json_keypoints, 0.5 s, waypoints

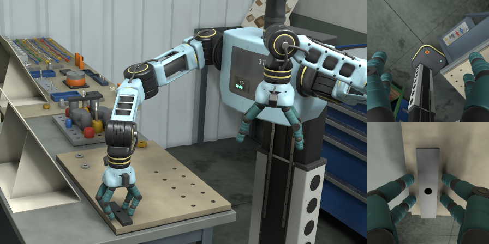R 569 -57 36, 1 0 -100, -97 24 -1, 38, tips 18 -27 131, 19 27 131, -19 27 131, -19 -27 131. L 433 318 334, 0 0 -100, 57 -82 0, 112, tips 19 66 131, 19 -66 131, -19 -66 131, -19 66 131. Base. Camera 1463 1096 831, -65 -67 -35, -73 68 5
{"right": {"points": [568.0, -56.9, 155.7, 596.8, -63.7, 35.9, 541.0, -49.9, 35.5], "thumb": [18.3, -26.7, 131.0], "index": [18.6, 27.0, 131.2], "middle": [-18.6, 27.1, 131.3], "ring": [-18.6, -26.7, 131.0]}, "left": {"points": [433.3, 318.0, 453.9, 470.6, 263.6, 334.0, 396.0, 372.1, 333.8], "thumb": [18.6, 66.1, 131.0], "index": [18.6, -66.1, 131.0], "middle": [-18.6, -66.1, 131.0], "ring": [-18.6, 66.1, 131.0]}, "base": [0.0, 0.0, 0.000]}

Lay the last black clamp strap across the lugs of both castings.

{"right": {"points": [568.0, -56.8, 155.6, 582.8, -60.2, 35.7, 555.0, -53.3, 35.5], "thumb": [18.3, -12.8, 128.7], "index": [18.6, 7.8, 126.9], "middle": [-18.6, 8.7, 126.9], "ring": [-18.6, -8.3, 126.6]}, "left": {"points": [433.4, 317.9, 453.8, 470.8, 263.8, 333.8, 396.2, 372.3, 333.8]}, "base": [-0.2, -0.3, 0.000]}
